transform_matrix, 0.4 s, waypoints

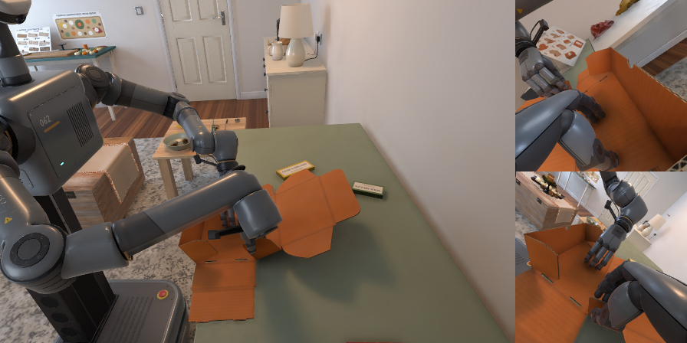R 595 -164 848, -1 6 -100, -15 99 6, 17, tips 17 30 124, 25 64 125, 6 64 125, -14 64 121. L 510 2 799, 1 -1 -100, -18 98 -1, 61, tips 18 -6 123, 27 -83 125, 6 -84 124, -16 -86 121. Base. Camera 674 -714 1406, -8 84 -53, 100 5 -6
right matrix: -0.988 -0.151 -0.015 0.595 -0.152 0.986 0.063 -0.164 0.005 0.065 -0.998 0.848; gripper: 0.017; thumb: 0.017 0.030 0.124; index: 0.025 0.064 0.125; middle: 0.006 0.064 0.125; ring: -0.014 0.064 0.121
left matrix: -0.983 -0.183 0.011 0.510 -0.183 0.983 -0.007 0.002 -0.009 -0.009 -1.000 0.799; gripper: 0.061; thumb: 0.018 -0.006 0.123; index: 0.027 -0.083 0.125; middle: 0.006 -0.084 0.124; ring: -0.016 -0.086 0.121
base: 0.000 0.000 0.000

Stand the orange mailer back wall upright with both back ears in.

right matrix: -0.989 -0.150 -0.016 0.597 -0.151 0.987 0.063 -0.164 0.006 0.065 -0.998 0.847; gripper: 0.006; thumb: 0.017 0.036 0.123; index: 0.025 0.056 0.125; middle: 0.006 0.057 0.124; ring: -0.014 0.056 0.121
left matrix: -0.983 -0.181 0.009 0.510 -0.181 0.983 -0.021 0.003 -0.005 -0.023 -1.000 0.788; gripper: 0.059; thumb: 0.017 -0.010 0.123; index: 0.027 -0.085 0.125; middle: 0.006 -0.086 0.124
